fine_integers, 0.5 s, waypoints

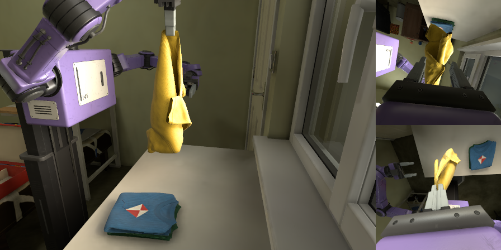R 443 -24 1297, -6 22 -97, 5 -97 -22, 4. L 437 196 1053, -6 -94 -35, 100 -4 -6, 60. Base. Camera 651 -794 1258, -18 93 -33, 98 19 1
44328,-2396,129674,-29157,-784,760,372,43671,19621,105313,14829,14857,-11014,6000,0,0,0

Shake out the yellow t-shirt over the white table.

44937,-2548,129419,-29330,-5973,-490,46,43646,19627,105344,14828,14852,-11014,6000,-1,0,3
